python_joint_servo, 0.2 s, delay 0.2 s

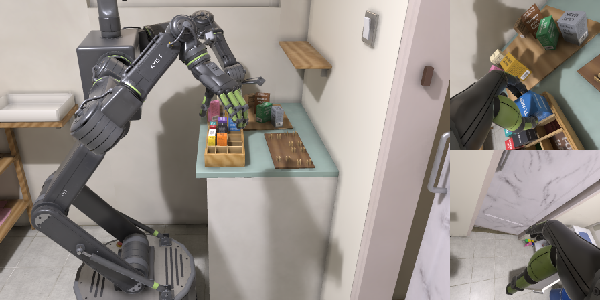R joints 142 96 -101 130 75 -111 62, 319 -444 343, -1 -1 -100, 79 -62 0, 96, tips 15 -12 123, 21 106 124, 4 106 125, -13 107 122, -28 104 102. L joints 103 16 -122 97 88 -94 157, 455 140 108, -5 -3 -100, -17 -99 4, 39, tips 16 -17 125, 21 -71 124, 3 -71 125, -10 -40 66, -22 -39 60. Torso joints 407. Base. Camera 187 -1338 708, 13 88 -45, 99 -15 0
right.servo_j([2.472, 1.671, -1.767, 2.268, 1.316, -1.932, 1.074])
right.gripper.move(0.096)
right.move_thumb(0.015, -0.012, 0.123)
right.move_index(0.021, 0.106, 0.124)
right.move_middle(0.004, 0.106, 0.125)
right.move_ring(-0.013, 0.107, 0.122)
right.move_little(-0.028, 0.104, 0.102)
left.servo_j([1.802, 0.284, -2.122, 1.697, 1.543, -1.641, 2.740])
left.gripper.move(0.039)
left.move_thumb(0.016, -0.017, 0.125)
left.move_index(0.021, -0.071, 0.124)
left.move_middle(0.003, -0.071, 0.125)
left.move_ring(-0.010, -0.040, 0.066)
left.move_little(-0.022, -0.039, 0.060)
torso.move(0.407)
base.move(0.000, 0.000, 0.000)

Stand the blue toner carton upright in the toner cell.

left.servo_j([1.793, 0.282, -2.124, 1.694, 1.536, -1.636, 2.743])
left.gripper.move(0.037)
left.move_thumb(0.017, -0.018, 0.125)
left.move_index(0.021, -0.072, 0.125)
left.move_ring(-0.010, -0.040, 0.067)
left.move_little(-0.021, -0.039, 0.060)
